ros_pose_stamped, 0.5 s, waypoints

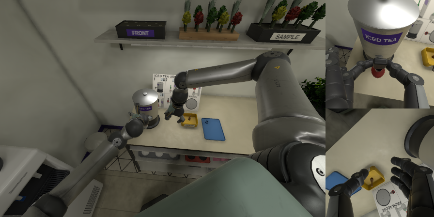R 512 -293 195, 16 -4 -99, 87 48 12, 47, tips 0 -33 145, 23 31 146, 0 31 147, -23 30 146. L 585 -113 226, 71 -32 -63, -40 -92 1, 19, tips 0 19 144, 23 -86 142, 0 -18 145, -23 -79 145. Base. Head -25 47. Camera 128 -35 779, 62 -28 -73, -42 -91 0
right_pose: {position: {x: 0.5120, y: -0.2931, z: 0.1948}, orientation: {x: 0.509, y: 0.857, z: 0.024, w: 0.081}}
right_gripper: {position: 0.0466}
right_thumb: {thumb_x: 0.0000, thumb_y: -0.0328, thumb_z: 0.1448}
right_index: {index_x: 0.0230, index_y: 0.0310, index_z: 0.1465}
right_middle: {middle_x: 0.0000, middle_y: 0.0315, middle_z: 0.1469}
right_ring: {ring_x: -0.0230, ring_y: 0.0303, ring_z: 0.1464}
left_pose: {position: {x: 0.5848, y: -0.1125, z: 0.2257}, orientation: {x: 0.884, y: -0.185, z: 0.421, w: 0.092}}
left_gripper: {position: 0.0191}
left_thumb: {thumb_x: 0.0000, thumb_y: 0.0191, thumb_z: 0.1440}
left_index: {index_x: 0.0230, index_y: -0.0857, index_z: 0.1420}
left_middle: {middle_x: 0.0000, middle_y: -0.0177, middle_z: 0.1450}
left_ring: {ring_x: -0.0230, ring_y: -0.0786, ring_z: 0.1448}
base: {forward: 0.0000, left: 0.0000, turn_left: 0.000}
head: {pan: -0.429, tilt: 0.817}

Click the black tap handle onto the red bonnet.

right_pose: {position: {x: 0.5121, y: -0.2929, z: 0.1949}, orientation: {x: 0.509, y: 0.857, z: 0.024, w: 0.081}}
right_gripper: {position: 0.0462}
right_thumb: {thumb_x: 0.0000, thumb_y: -0.0331, thumb_z: 0.1446}
right_index: {index_x: 0.0230, index_y: 0.0308, index_z: 0.1465}
right_middle: {middle_x: 0.0000, middle_y: 0.0319, middle_z: 0.1467}
right_ring: {ring_x: -0.0230, ring_y: 0.0311, ring_z: 0.1465}
left_pose: {position: {x: 0.5850, y: -0.1130, z: 0.2146}, orientation: {x: 0.883, y: -0.185, z: 0.421, w: 0.092}}
left_gripper: {position: 0.0044}
left_thumb: {thumb_x: 0.0000, thumb_y: -0.0066, thumb_z: 0.1314}
left_middle: {middle_x: 0.0000, middle_y: 0.0203, middle_z: 0.1231}
left_ring: {ring_x: -0.0230, ring_y: -0.0789, ring_z: 0.1447}
base: {forward: 0.0000, left: -0.0002, turn_left: 0.000}
